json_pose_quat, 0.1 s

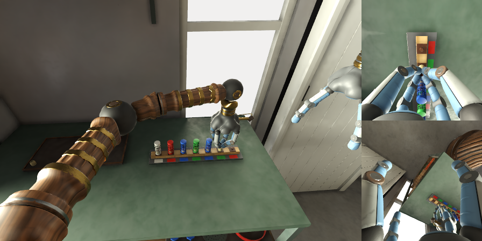R 628 -441 311, 0 0 -100, 0 100 0, 195, tips 0 -110 179, 109 0 179, 0 109 179, -109 0 179. L 730 -124 73, 0 0 -100, -58 -82 0, 6, tips 0 12 179, 13 0 179, 0 -14 179, -13 0 179. Base. Camera 124 5 662, 79 8 -61, 10 -99 0
{"right": {"position": [0.628, -0.441, 0.311], "rotation": [0.001, 0.000, -1.000, -0.001], "gripper": 0.195, "thumb": [0.000, -0.110, 0.179], "index": [0.109, 0.000, 0.179], "middle": [0.000, 0.109, 0.179], "ring": [-0.109, 0.000, 0.179]}, "left": {"position": [0.730, -0.124, 0.073], "rotation": [0.002, -0.953, 0.302, 0.000], "gripper": 0.006, "thumb": [0.000, 0.012, 0.179], "index": [0.013, 0.000, 0.179], "middle": [0.000, -0.014, 0.179], "ring": [-0.013, 0.000, 0.179]}, "base": [0.000, 0.000, 0.000]}

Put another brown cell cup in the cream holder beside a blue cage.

{"right": {"position": [0.627, -0.441, 0.311]}, "left": {"position": [0.729, -0.123, 0.069], "gripper": 0.000, "thumb": [0.000, 0.004, 0.174], "index": [0.002, 0.000, 0.173], "middle": [0.001, 0.000, 0.171], "ring": [-0.001, -0.001, 0.173]}}
